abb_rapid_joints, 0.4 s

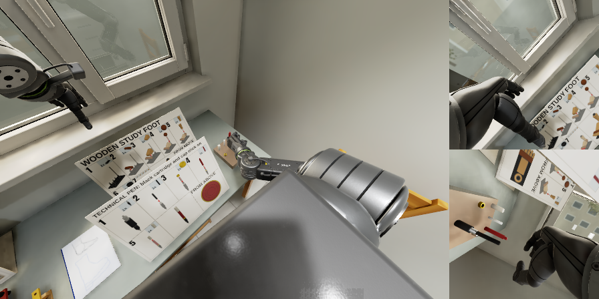R joints -18 51 -25 125 -43 -63 14, 421 -352 173, 46 -81 -35, 87 49 2, 13, tips 14 22 90, 15 57 92, 5 37 62, -8 34 56, -18 33 50. L joints 123 29 -112 101 81 -67 74, 563 75 442, 0 0 -100, -100 0 0, 81, tips 13 10 103, 18 -89 104, 3 -90 105, -11 -90 102, -24 -88 86. Torso joints 791. Base. Head -36 55. Camera 111 -43 710, 46 -34 -82, -59 -81 0
T_ROB_R: MoveAbsJ [-17.8,50.5,-24.8,125.3,-43.5,-62.8,14.3], vmax, fine, tool0;
T_ROB_R: g_MoveTo 12.5;
T_ROB_R: Set_thumb [13.9,22.0,90.5];
T_ROB_R: Set_index [14.7,57.3,91.8];
T_ROB_R: Set_middle [5.4,36.9,61.9];
T_ROB_R: Set_ring [-8.1,33.7,55.9];
T_ROB_R: Set_little [-17.6,32.9,50.2];
T_ROB_L: MoveAbsJ [122.6,29.2,-112.1,100.6,81.1,-67.1,74.0], vmax, fine, tool0;
T_ROB_L: g_MoveTo 80.6;
T_ROB_L: Set_thumb [12.6,10.3,103.3];
T_ROB_L: Set_index [17.7,-89.1,104.2];
T_ROB_L: Set_middle [3.3,-89.6,105.2];
T_ROB_L: Set_ring [-10.5,-90.1,102.1];
T_ROB_L: Set_little [-23.7,-87.9,85.7];
Set_torso [790.7];
Set_base [0.0,0.0,0.0];
Set_head [-36.1,55.3];

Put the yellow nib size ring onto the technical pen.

T_ROB_R: MoveAbsJ [-18.8,62.1,-16.5,131.0,-11.6,-58.0,14.8], vmax, fine, tool0;
T_ROB_R: g_MoveTo 12.6;
T_ROB_R: Set_thumb [14.4,21.7,90.7];
T_ROB_R: Set_index [14.9,57.5,91.8];
T_ROB_R: Set_middle [5.4,36.9,62.0];
T_ROB_R: Set_ring [-8.5,33.7,55.8];
T_ROB_R: Set_little [-17.4,32.8,50.1];
